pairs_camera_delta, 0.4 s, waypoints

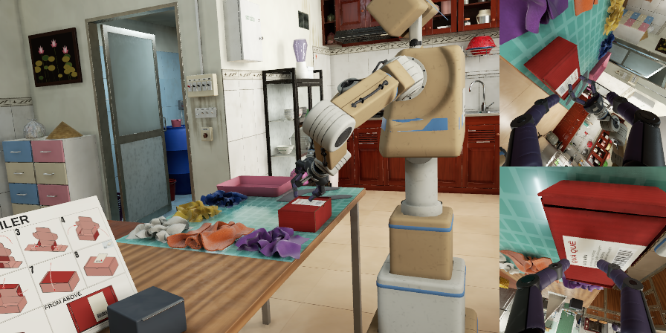R 204 110 1671, -29 93 -24, 90 18 -40, 42, tips 0 -28 146, 0 30 149. L 188 50 1464, -16 30 94, -60 -78 15, 74, tips 0 45 146, 0 -45 146. Base. Camera 1287, -7 -98 -16

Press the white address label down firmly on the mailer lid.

R: position x=+29 y=+0 z=-14 rotation rx=+0.1 ry=+0.0 rz=+0.3 grip=-2 thumb thumb_x=+0 thumb_y=+0 thumb_z=+0 index index_x=+0 index_y=-2 index_z=-2 | L: position x=+2 y=+0 z=-1 grip=+1 thumb thumb_x=+0 thumb_y=+0 thumb_z=+0 index index_x=+0 index_y=+0 index_z=+0 | base forward=+0 left=+0 turn_left=+0.0
